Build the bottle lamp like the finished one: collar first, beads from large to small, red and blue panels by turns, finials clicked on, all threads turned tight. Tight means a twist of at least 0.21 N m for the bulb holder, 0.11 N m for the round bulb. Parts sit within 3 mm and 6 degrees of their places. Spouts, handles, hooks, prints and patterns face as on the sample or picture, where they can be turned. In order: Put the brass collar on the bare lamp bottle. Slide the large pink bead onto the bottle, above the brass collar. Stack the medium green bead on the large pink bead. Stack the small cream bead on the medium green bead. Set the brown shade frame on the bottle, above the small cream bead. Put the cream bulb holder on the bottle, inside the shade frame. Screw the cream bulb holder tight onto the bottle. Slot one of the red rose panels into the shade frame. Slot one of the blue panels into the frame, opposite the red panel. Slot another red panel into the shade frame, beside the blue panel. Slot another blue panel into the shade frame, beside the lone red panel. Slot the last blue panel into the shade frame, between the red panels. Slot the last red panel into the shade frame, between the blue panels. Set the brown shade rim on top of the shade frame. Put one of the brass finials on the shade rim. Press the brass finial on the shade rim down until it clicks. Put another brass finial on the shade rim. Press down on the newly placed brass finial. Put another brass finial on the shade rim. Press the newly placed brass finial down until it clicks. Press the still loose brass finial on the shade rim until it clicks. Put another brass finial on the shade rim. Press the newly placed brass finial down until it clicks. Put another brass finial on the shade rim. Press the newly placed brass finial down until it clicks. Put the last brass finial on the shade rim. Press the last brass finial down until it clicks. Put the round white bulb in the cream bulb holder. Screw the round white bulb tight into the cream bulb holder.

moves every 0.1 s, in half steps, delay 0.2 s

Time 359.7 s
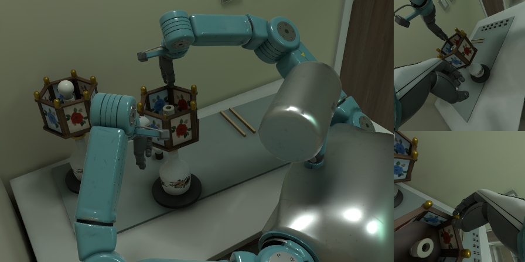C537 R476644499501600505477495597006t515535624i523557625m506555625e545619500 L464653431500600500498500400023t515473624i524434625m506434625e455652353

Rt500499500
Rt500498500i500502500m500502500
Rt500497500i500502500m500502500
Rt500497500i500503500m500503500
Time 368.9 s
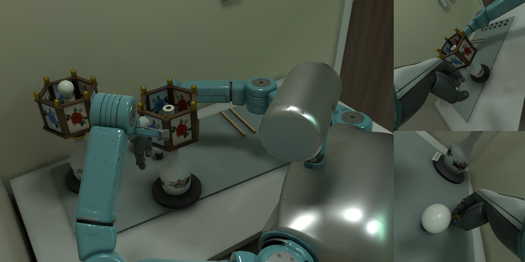C537 R447725530500600500400500492006t516537624i524559625m506557625e541674522 L464653430500600500498500400023t515473624i524434625m506434625e455652353

hold
hold
R500492500
R500482500
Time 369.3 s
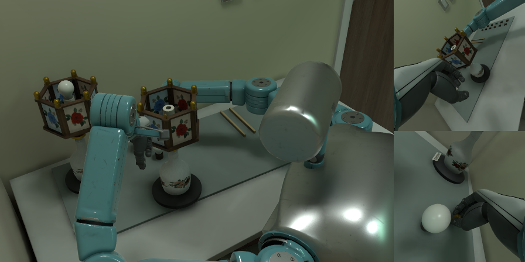C537 R447725530500600500400500492006t516537624i524559625m506557625e541674522 L464653430500600500498500400023t515473624i524434625m506434625e455652353

R500464500
R500448500500498500500e502468501
R500428500502496501500
R501414498500494500500
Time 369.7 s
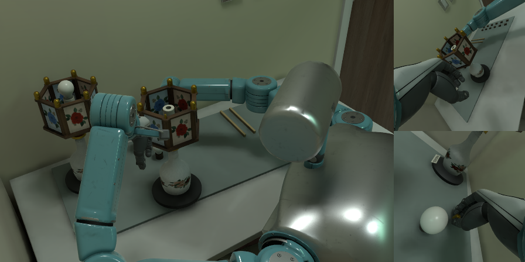C537 R447720530500600500400500491006t516537624i524559625m506557625e541670523 L464653431500600500498500400023t515473624i524434625m506434625e455652353

R504400495500492500500
R505390491500490500500
R509386486500490500500
R511388483500490500500
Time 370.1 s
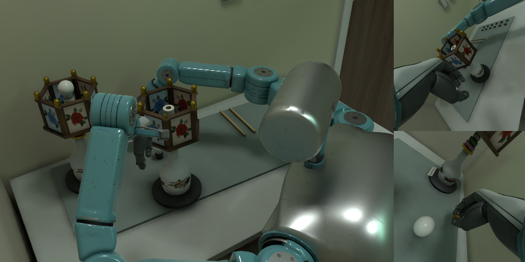C537 R447701529500600500401500486006t516537624i524559625m506557625e540661521 L464653431500600500498500400023t515473624i524434625m506434625e455652353

R514390480500490500500e492438478
R516390474500490497500
R522392466501490498500
R526396459500490500500
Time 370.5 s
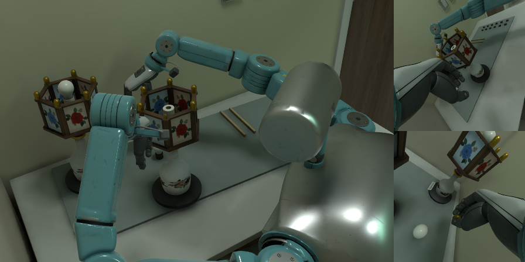C537 R450674525500600500402500478006t515537624i524559625m506557625e538648517 L464653431500600500498500400023t515473624i524434625m506434625e455652353

R531404453500490500500
R533408444500490500500
R537416435500490500500
R541424428498490499500e523456493
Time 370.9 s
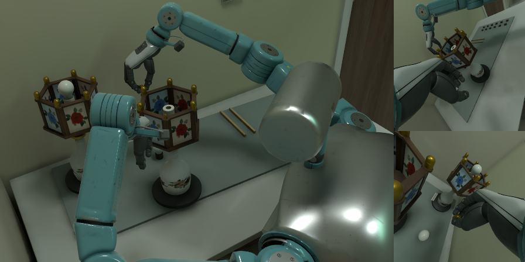C537 R455656516500600500404500472006t515537624i524559625m506557625e540638513 L464653431500600500498500400023t515473624i524434625m506434625e455652353

R543432419498490499500
R542440413500490500500
R542450408500488500500
R540458403498488499500
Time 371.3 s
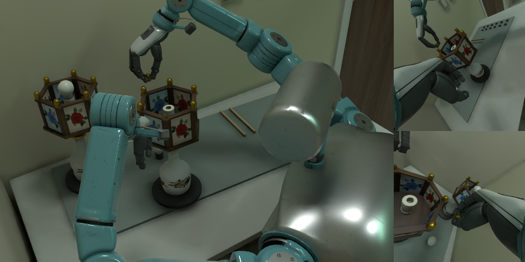C537 R464640500500600500406500465006t515537624i524559625m506557625e545630512 L464653430500600500498500400023t515473624i524434625m506434625e455652353

R536466398498490499500
R532478394498490499500e505474481
R525492399500490500500e503484484
R518508411500492500500e497492487
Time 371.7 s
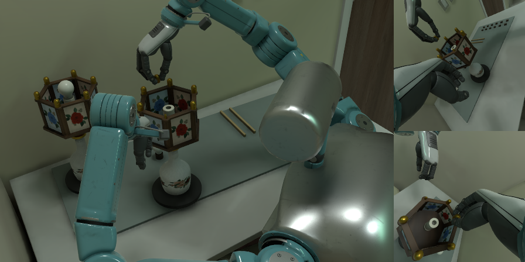C537 R472632479500600500409500458006t515537624i524559625m506557625e546625509 L464653430500600500498500400023t515473624i524434625m506434625e455652353

R510524434
R506534458498498499500
R501530480
R499520494
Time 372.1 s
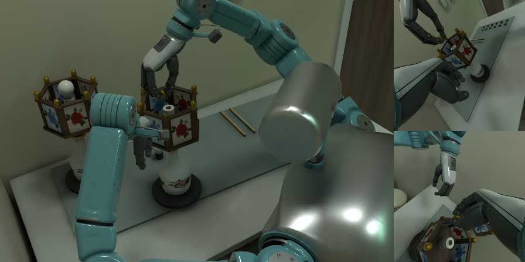C537 R475634462500600501411500454006t515537624i524559625m506557625e546625508 L464653430500600500498500400023t515473624i524434625m506434625e455652353

R500510500
R500506500
hold
hold
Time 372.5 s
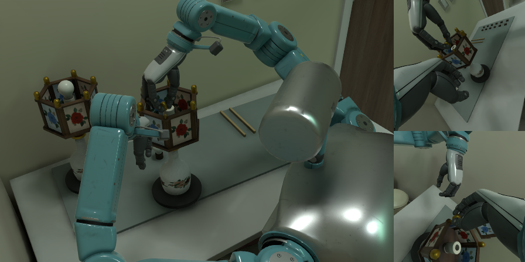C537 R475638461500600500412500453006t515537624i524559625m506557625e546626509 L464653431500600500498500400023t515473624i524434625m506434625e455652353

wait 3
R502502501497498503500
R503506503496498505500
R503510505495500506500
R502514504494500508500
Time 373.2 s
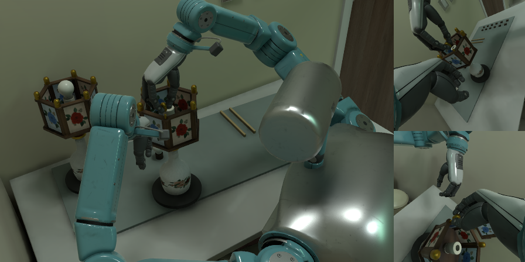C537 R475639461499600499412499453006t515537624i524559625m506557625e546627511 L464653430500600500498500400023t515473624i524434625m506434625e455652353

R502516501493500505500
R502516501
R502516501
R500516500
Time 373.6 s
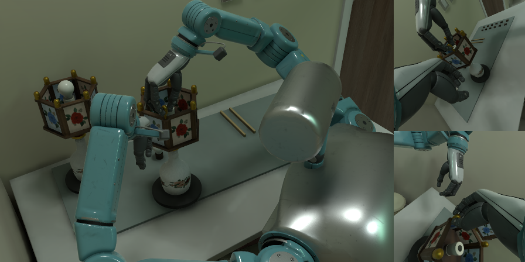C537 R476642461495600495412493453006t515537624i524559625m506557625e548631515 L464653431500600500498500400023t515473624i524434625m506434625e455652353

R500512500
hold
hold
Rt500506498i499496499m500497499
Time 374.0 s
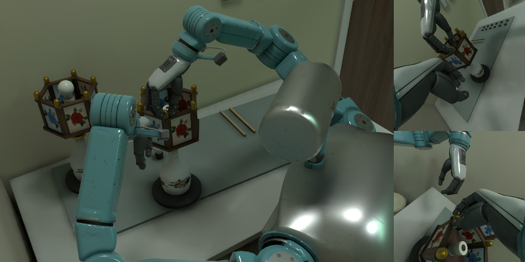C537 R476644461495600495412493453005t515537624i524559625m506557625e548632516 L464653430500600500498500400023t515473624i524434625m506434625e455652353

Rt500502500i500498500m500499500
Rt500499500i500501500m500501500
Rt500499500i500501500m500501500
Rt500498500i500502500m500502500
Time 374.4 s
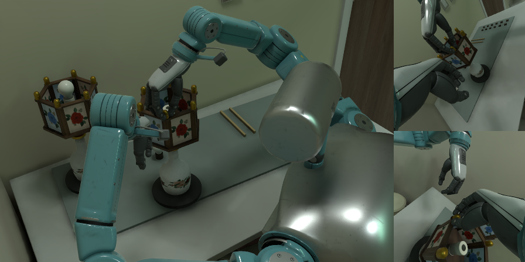C537 R476644461495600495412493453007t515536624i524559626m506558626e548632516 L464653430500600500498500400023t515473624i524434625m506434625e455652353

Rt500498500i500502500m500502500
Rt500493500i500506500m500506500
Rt500490500i500506500m500507500
Rt500490500i500503500
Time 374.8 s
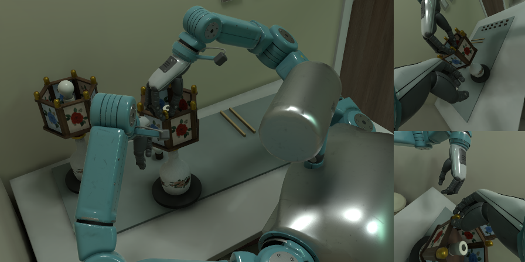C537 R476644461495600495412493453011t515535624i524562626m506560626e548632516 L464653430500600500498500400023t515473624i524434625m506434625e455652353

Rt500491500m500502500
R500500500
R500490500
R497480500
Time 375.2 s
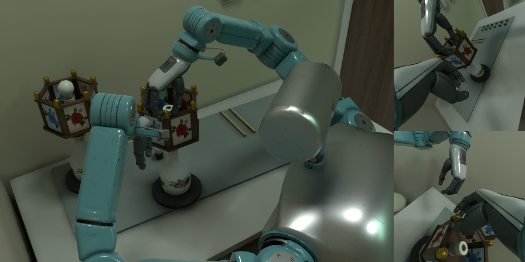C537 R476644461495600495412493453025t515526624i524566626m506566626e548632516 L464653430500600500498500400023t515473624i524434625m506434625e455652353

R485470493501500496500t500502501
R472468487502500491500t500504501
R469484485500500490500
R476504488499500492500
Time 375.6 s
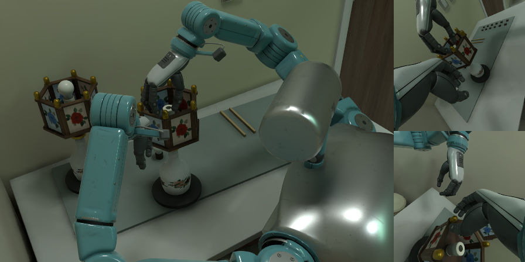C537 R474640461498600495412496453027t515524624i524566626m506566626e544629510 L464653431500600500498500400023t515473624i524434625m506434625e455652353

R487520497
R496524502
R497532503
R496536505t500503499
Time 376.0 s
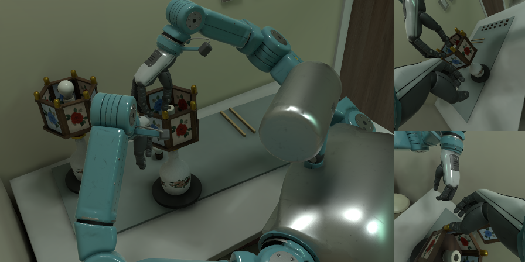C537 R470639459502600495412500453025t515526625i524566626m506566626e541628507 L464653430500600500498500400023t515473624i524434625m506434625e455652353

R496538505e508512519
R493534502
R490526500
R488514498t500499502
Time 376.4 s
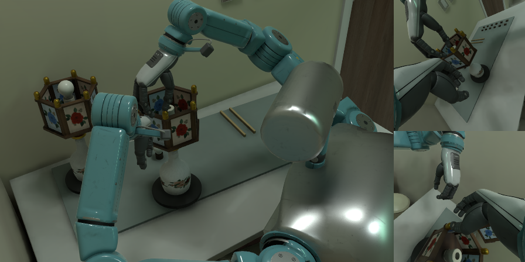C537 R471639459502600495412500453022t515529623i524566626m506566626e542628507 L464653430500600500498500400023t515473624i524434625m506434625e455652353

R490494497
R493474497t499501501
R497464497
R501468498
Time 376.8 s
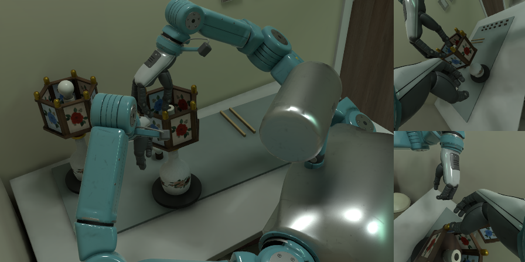C537 R470638459504600496412501453024t516526625i524566626m506566626e541627504 L464653431500600500498500400023t515473624i524434625m506434625e455652353

R501484498
hold
hold
hold
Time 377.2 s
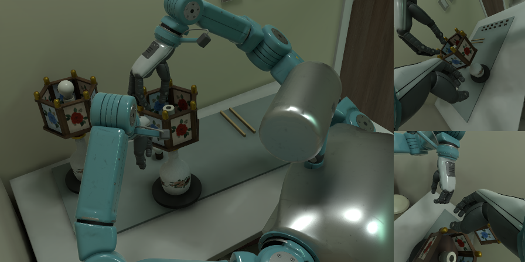C537 R470633458503600495412500453023t515528625i524566626m506566626e541625502 L464653431500600500498500400023t515473624i524434625m506434625e455652353

R499500502
R499500502
hold
hold
R506504502502500501500
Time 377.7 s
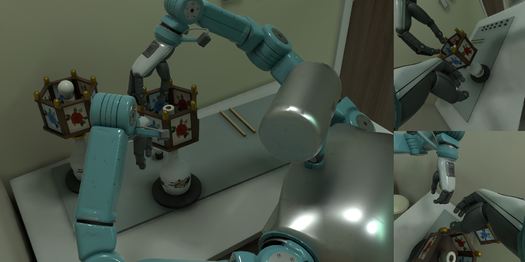C537 R470633459502600495412500453023t515528625i524566626m506566626e541625502 L464653430500600500498500400023t515473624i524434625m506434625e455652353

R513510506504500501500
R524520512506500502500
R530528514507500503500
R522534510
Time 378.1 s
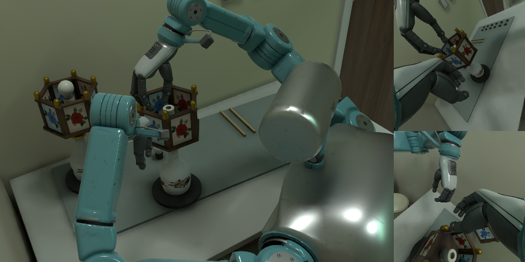C537 R472635460501600498412500453023t515528625i524566626m506566626e543626506 L464653430500600500498500400023t515473624i524434625m506434625e455652353

R509538505e513514526
R502534501500500500500
R500524500
R500512500
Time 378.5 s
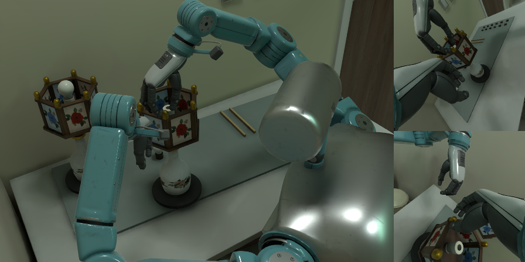C537 R475642461500600500412500453023t515528625i524566626m506566626e546629512 L464653430500600500498500400023t515473624i524434625m506434625e455652353

hold
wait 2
Rt500507500i500494500m500495500
hold
Rt500507500i499494500m500494500
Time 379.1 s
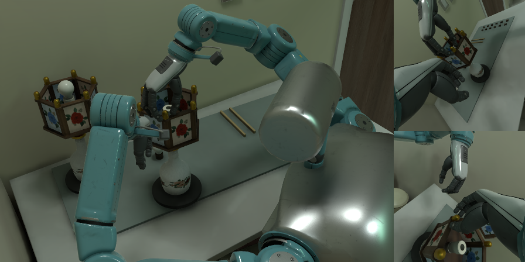C537 R475644461500600500412500453023t515528625i524566626m506566626e546629513 L464653430500600500498500400023t515473624i524434625m506434625e455652353

Rt500506500i499494500m500494500
Rt500501500i500494500m500494500
Ri500499499m500494499
Rt501506498i500497499m500499499
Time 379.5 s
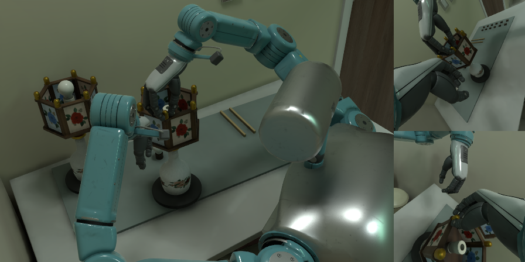C537 R475644461500600500412500453009t515535625i524559626m506559626e546629513 L464653431500600500498500400023t515473624i524434625m506434625e455652353

Rt501511497i499496498m500498498
Rt501512496i499495498
Rt501511497m500497498
Ri499494499
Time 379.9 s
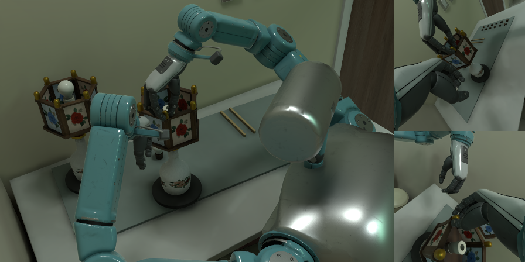C537 R475644461500600500412500453006t515536625i524558625m506557625e546629513 L464653431500600500498500400023t515473624i524434625m506434625e455652353

hold
hold
hold
R500494500
R500486500
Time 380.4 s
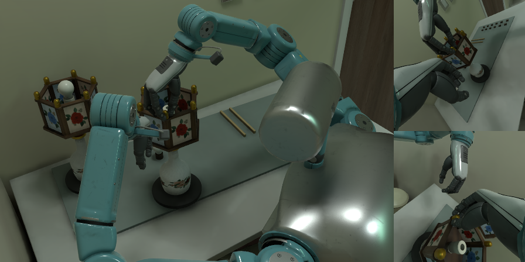C537 R475644461500600500412500453006t515536625i525557626m507557625e546629513 L464653431500600500498500400023t515473624i524434625m506434625e455652353

R498478499t501511497i498494498m500496499
R500470497t501513496i498493497
R501472498
R500484500t501507498i499497499
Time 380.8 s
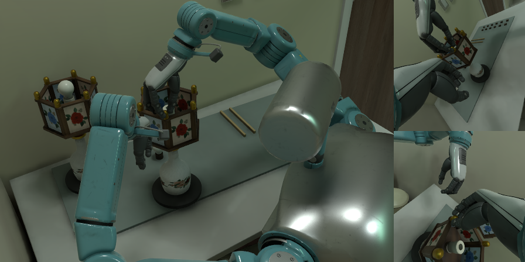C537 R475640461500600500412500453001t515539624i524554625m507556625e546628511 L464653431500600500498500400023t515473624i524434625m506434625e455652353

R499494502t501504499m499498499
R500498500t500496502i500500501m500499501
Rt500499501i501497500m500497501
Rt500500501m500497501
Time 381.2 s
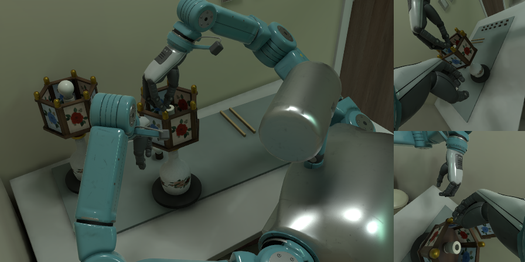C537 R475638461500600500412500453000t515542624i523554625m506554625e546627510 L464653430500600500498500400023t515473624i524434625m506434625e455652353

Rt500503499i500498499m500499499
Rt501508498i499497499m500497498
Rt500505499m500498499
Rt500503499i499498500m500499500
hold
R500494500t500499500i500502500m500503500
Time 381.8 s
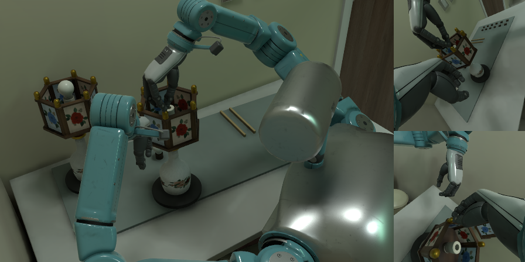C537 R475638461500600500412500453000t515543624i524552626m507552625e546627510 L464653430500600500498500400023t515473624i524434625m506434625e455652353

R500484500t500485501i502514501m500515501
R498466506t500472501i502525501m501526501
R494450513t500471500i500523500m500523500
R481462539i498519499m500517499
R466492570m499508499
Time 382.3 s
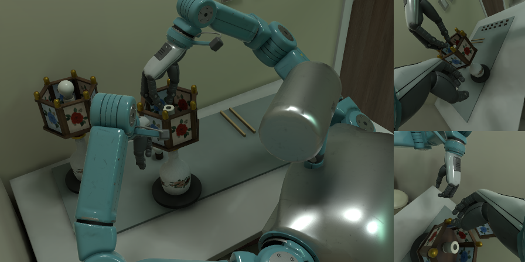C537 R475633462500600500412500453032t515524625i526570627m507572626e545624506 L464653430500600500498500400023t515473624i524434625m506434625e455652353

R453522593
R447536596
R448542592
R451546589
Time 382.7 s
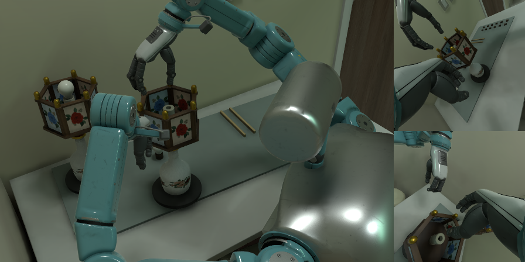C537 R467632477500600499412500453057t515511625i524583626m506583625e541628506 L464653431500600500498500400023t515473624i524434625m506434625e455652353

R458556587
R467566584e488530511
R481576577e502536533
R494586570
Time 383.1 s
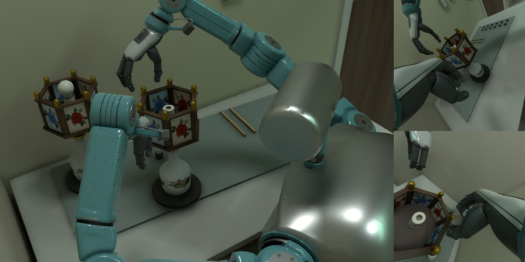C537 R457645498500600499412500453058t515511625i524584626m506583625e537634506 L464653430500600500498500400023t515473624i524434625m506434625e455652353

R502594561
R506600553
R507602542
R509606536e533558548
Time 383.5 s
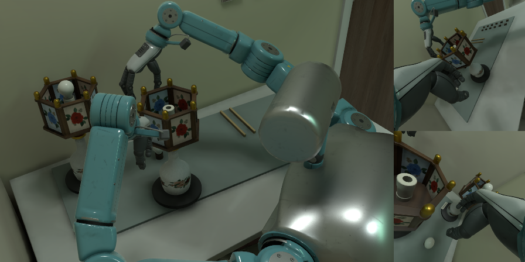C537 R457665511500600500412500453058t515511625i524584626m506583625e541646518 L464653431500600500498500400023t515473624i524434625m506434625e455652353

R510608529
R508608522
R504600514
R502586510
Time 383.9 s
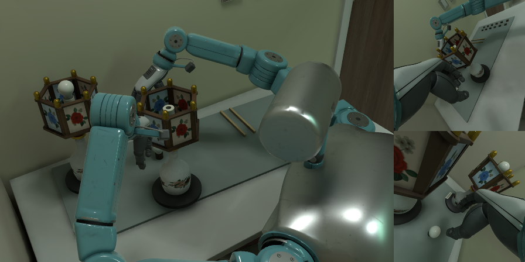C537 R459687518500600500412500453058t515511625i524584626m506583625e547658526 L464653431500600500498500400023t515473624i524434625m506434625e455652353

R503564505
R502540501
R500520500
R500508500
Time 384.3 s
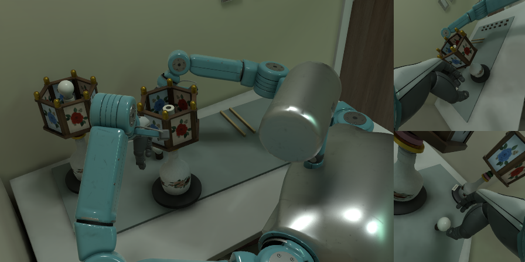C537 R459701519500600500412500453058t515511625i524584626m506583625e549666529 L464653431500600500498500400023t515473624i524434625m506434625e455652353

R500504500
hold
hold
R500500500
